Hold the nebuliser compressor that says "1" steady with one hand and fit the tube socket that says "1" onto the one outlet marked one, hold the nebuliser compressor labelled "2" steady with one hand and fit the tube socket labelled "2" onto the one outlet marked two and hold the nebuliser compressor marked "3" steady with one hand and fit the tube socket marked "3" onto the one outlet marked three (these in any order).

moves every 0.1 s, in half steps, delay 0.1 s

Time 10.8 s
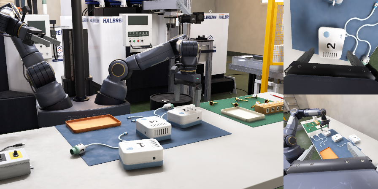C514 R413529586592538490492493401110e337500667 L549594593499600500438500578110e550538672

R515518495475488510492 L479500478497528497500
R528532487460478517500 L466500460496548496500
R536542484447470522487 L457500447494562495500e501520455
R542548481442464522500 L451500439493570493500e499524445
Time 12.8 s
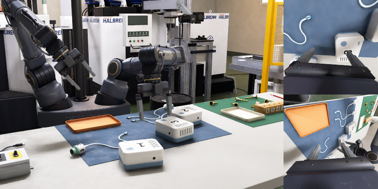C514 R446566571564577504572439533070e361491624 L514595549510598481589499545110e538548631

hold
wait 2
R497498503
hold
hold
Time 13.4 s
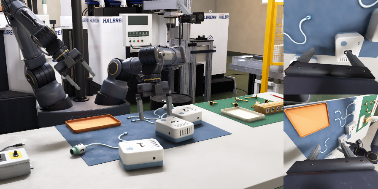C514 R446566571564577504572439533070e361491624 L514595549510598482589499545110e538548631

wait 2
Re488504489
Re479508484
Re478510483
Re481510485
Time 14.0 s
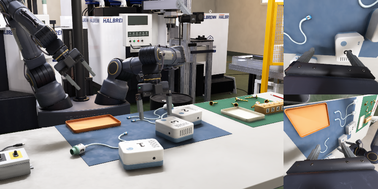C514 R446566571564577503572439533070e359492623 L514595549510598481589499545110e538548631

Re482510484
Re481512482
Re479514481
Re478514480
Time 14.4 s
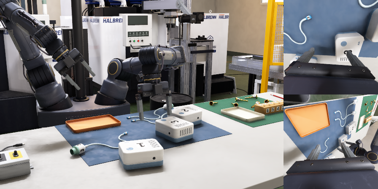C514 R446566571564577504572439533070e353495619 L514595549510598482589499545110e538548631

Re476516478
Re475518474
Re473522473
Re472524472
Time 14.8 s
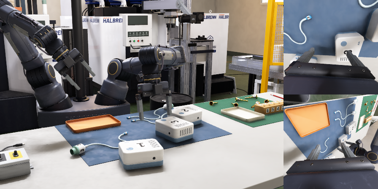C514 R446566571564577503572439533070e350497616 L514595549510598482589499545110e538548631

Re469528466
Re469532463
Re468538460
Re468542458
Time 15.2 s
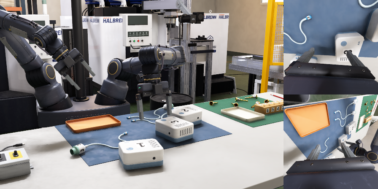C514 R446566571564577503572439533070e344503610 L514595549510598481589499545110e538548631

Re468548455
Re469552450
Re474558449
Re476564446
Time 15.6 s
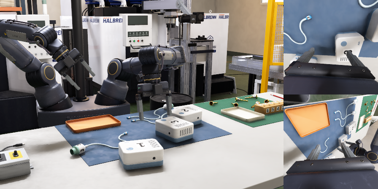C514 R446566571564577503572439533070e337512601 L514595549510598482589499545110e538548631

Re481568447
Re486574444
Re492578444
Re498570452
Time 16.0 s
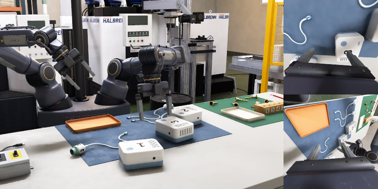C514 R446566571564577503572439533070e333529587 L514595549510598482589499545110e538548631

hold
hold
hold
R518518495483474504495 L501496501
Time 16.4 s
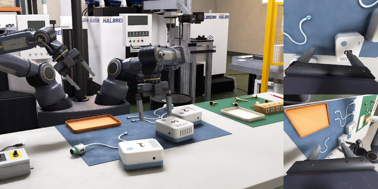C514 R446566571564577503572439533070e333534584 L514595549510598482589499545110e538548631

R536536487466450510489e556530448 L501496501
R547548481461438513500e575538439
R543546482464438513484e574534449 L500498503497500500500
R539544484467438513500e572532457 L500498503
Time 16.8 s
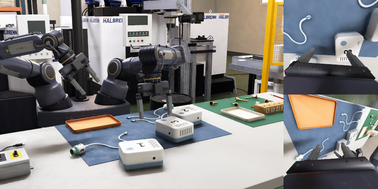C514 R452572569558581507561451562062e342539576 L514595549510598482589499545110e538547631

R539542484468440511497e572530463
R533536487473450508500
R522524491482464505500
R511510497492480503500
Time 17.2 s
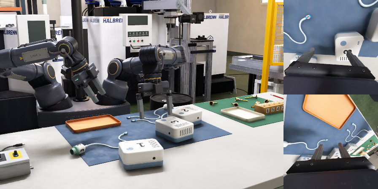C514 R460581565548587510532472590051e356545568 L515595549510598480589500545110e539548632

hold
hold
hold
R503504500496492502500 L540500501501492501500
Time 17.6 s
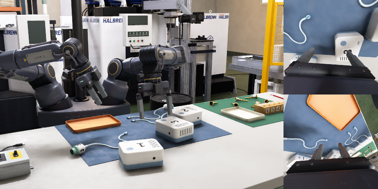C514 R462582564545588511524475594051e359546567 L515595549510598480589500545110e539548632

R510512495490480502493 L579500499501482501500e510508512
R525526488485460505500 L602502501501476501500e512508514
R536538484480442507488 L593502501501478501500e507506507
R540544483479432508500 L561500502501486499500e503504503
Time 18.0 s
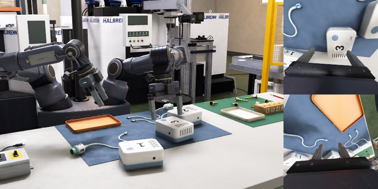C514 R465586562541590513505483598039e367550565 L530595549511598483583500555110e541548635

R539546481478430507494 L524498503
R539544481480432507500e579530494
R539544481482430505495e582534496
R540544480486428503500 L497498500
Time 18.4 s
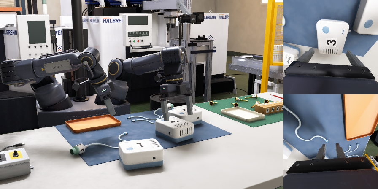C514 R473595559530594517464495593033e379554563 L536595549512598484581500559110e541549635

R537542480489430503500
R528532487492448503500
R517518494494466500500
R506506497496484499500
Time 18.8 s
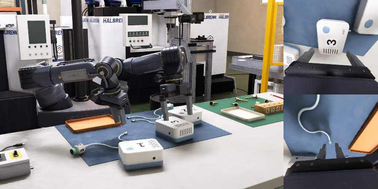C514 R480603555518596521426499567028e395559564 L536595548512598484581499559110e541549635

R501502499499496499497 L497498503
R499498501499500499497
R499498501500500500497
hold
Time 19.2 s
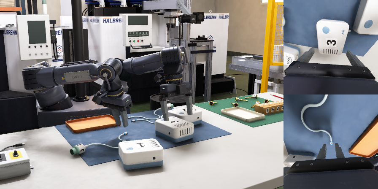C514 R482604554517596521421501561028e397559565 L536595549512598484581499559110e541549635

hold
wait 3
L497498500
L496496499
hold
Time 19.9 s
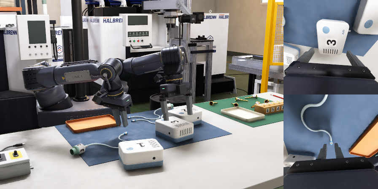C514 R482604554517596521421500561025e398559565 L535595548512598484581499559110e541549635

hold
hold
R500516508499504501500 L500506503499498501500
R502536515497506503500e499520499 L499514504
R505546515499506501500e500528497 L500530503
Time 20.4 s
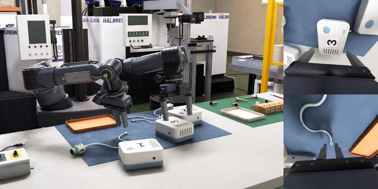C514 R482607555516597520422500563025e397559565 L535596548512598483580500559110e541549635

R505540513e503528497 L500540500
R503530508 L500548497
R500518506 L499550499e504532496
R499508501 L501542499
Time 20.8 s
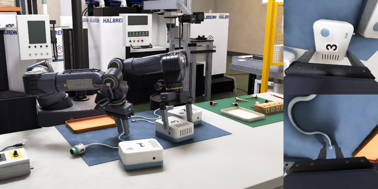C514 R483614557516597520423500564025e398564564 L536605548512598483580500559110e542552635

L500532500
L499514499
hold
hold
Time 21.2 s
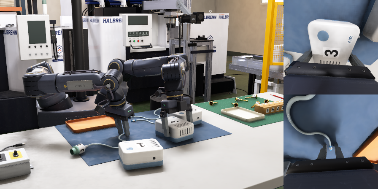C514 R483615557516597520423500564025e398565564 L536611548512598483580500560110e543556635

R499498501499500499475 L497498503500500500460
L497498503500500500460
L499498501500500500460
hold
hold
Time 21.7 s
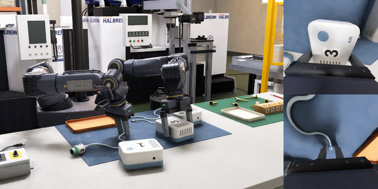C514 R483615557517597519423501564014e397565564 L536611548512598483580500560104e543556635

L497498503500500500460
R497494500 L497496503500500500490
R497474500 L497484503500500500490
R497450503 L497470503500500500490
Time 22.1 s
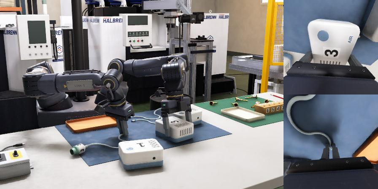C514 R483615557517597519423501564009e397565564 L536611548512598483580500560100e543556635

R497438503 L497456500
R497442503 L496454502
R499462501 L497468500
hold
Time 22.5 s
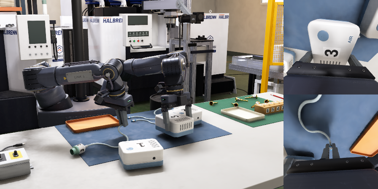C514 R483604557517597519423501564009e398559565 L536604548512598483580500559100e542553635

R497498500 L499494501
hold
hold
hold
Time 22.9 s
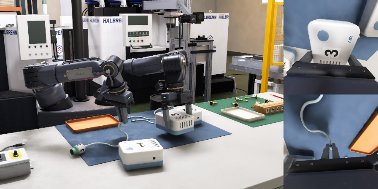C514 R483603557517597519423501564009e398558565 L536603548512598483580500560100e542552635

R506496508500520500500
R516492515499540499500e497494500
R524486522499556499500e497492500 Le498510493
R527484524500566494500e497488500
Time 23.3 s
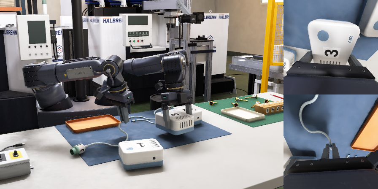C514 R486602559520597515436501577009e398556565 L536603548512598483580500560100e542552635

R529484524501572493500e494480503
R528484526504572490500e497480503
R528484526508572488500e497484503
R528484526509572487500e502482504
